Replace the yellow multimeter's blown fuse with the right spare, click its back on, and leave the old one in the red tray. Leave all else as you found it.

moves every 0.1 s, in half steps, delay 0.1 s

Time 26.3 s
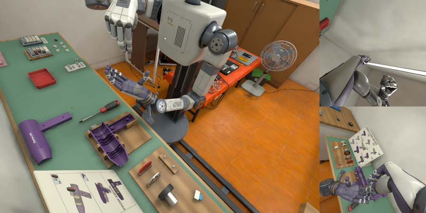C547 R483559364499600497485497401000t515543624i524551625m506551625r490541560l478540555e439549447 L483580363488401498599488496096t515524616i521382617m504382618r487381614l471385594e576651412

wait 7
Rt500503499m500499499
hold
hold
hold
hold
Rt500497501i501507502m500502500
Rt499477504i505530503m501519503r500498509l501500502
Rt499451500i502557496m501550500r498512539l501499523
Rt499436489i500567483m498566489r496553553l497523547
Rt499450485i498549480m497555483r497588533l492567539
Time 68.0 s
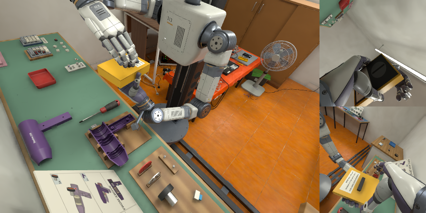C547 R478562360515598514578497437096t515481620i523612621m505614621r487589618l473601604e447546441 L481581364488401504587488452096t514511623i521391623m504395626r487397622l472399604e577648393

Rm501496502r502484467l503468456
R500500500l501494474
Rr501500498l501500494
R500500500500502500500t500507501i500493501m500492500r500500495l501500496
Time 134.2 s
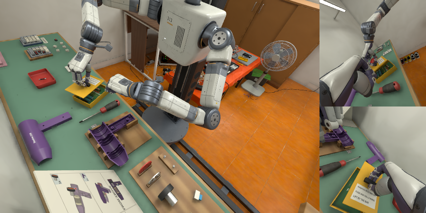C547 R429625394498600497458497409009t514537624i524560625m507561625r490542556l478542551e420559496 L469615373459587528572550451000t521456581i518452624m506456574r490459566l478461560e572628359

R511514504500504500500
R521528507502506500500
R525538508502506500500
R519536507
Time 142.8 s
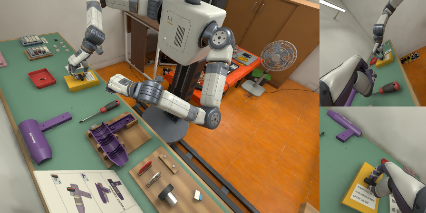C547 R414636418498600498418497442019t514532624i523565625m506565625r490543556l478542551e420566513 L469615373459587528572550451000t521456581i518452624m506456574r490459566l478461560e573627359

Rr500498506l500498505
R500490500t501497500r500499504l500499504
R500472500r500499507l501499506
R502452502
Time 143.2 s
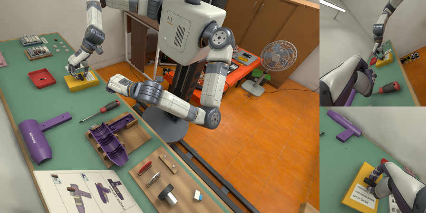C547 R414635418498600498418497442022t515529624i523565625m506566625r490541560l478540555e420566513 L469615373459587528572550451000t521456581i518452624m506456574r490459566l478461560e573627359

R505438503r500499505l501499504
R512428510t500488500i500512500m500512500r500500502
R521422517t500476500i500524500m500524500r500500501e507466519
R530418526t500477500i500523500m500523500e510462525
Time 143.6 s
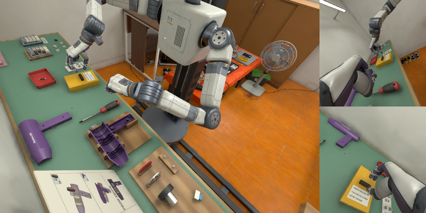C547 R415623420498600498418497442035t515522624i523572626m506572625r490540566l479539559e421562516 L469615373459587528572550451000t521456581i518452624m506456574r490459566l478461560e573627359

R535418531e511464533
R535426531
R528442526
R518464516
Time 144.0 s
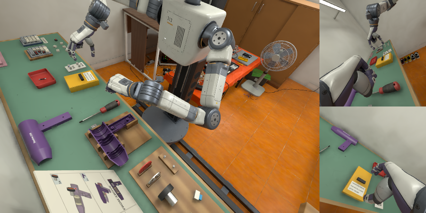C547 R422608425497600497418496442073t515503624i523590625m506591625r490540566l479539559e423555522 L469615373459587528572550451000t521456581i518452624m506456574r490459566l478461560e573627359

R509484507
R502496502
hold
hold
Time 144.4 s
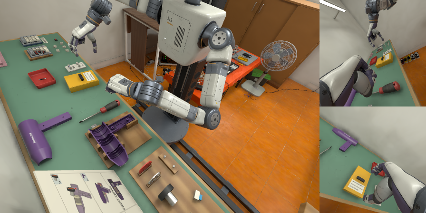C547 R424604427498600498418497442073t515503624i523590625m506591625r490540566l479539559e423554523 L469615373459587528572550451000t521456581i518452624m506456574r490459566l478461560e573627359

hold
hold
hold
hold
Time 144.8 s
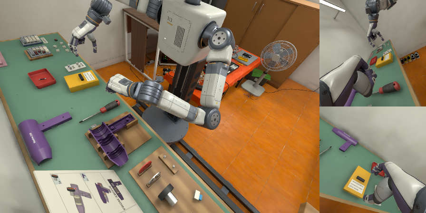C547 R423604427498600498418497442073t515503624i523590625m506591625r490540566l479539559e423554524 L469615373459587528572550451000t521456581i518452624m506456574r490459566l478461560e573627359

hold
hold
hold
hold
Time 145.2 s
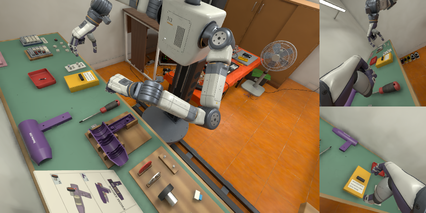C547 R423604427498600498418497442073t515503624i523590625m506591625r490540566l479539559e423554524 L469615373459587528572550451000t521456581i518452624m506456574r490459566l478461560e573627359

done
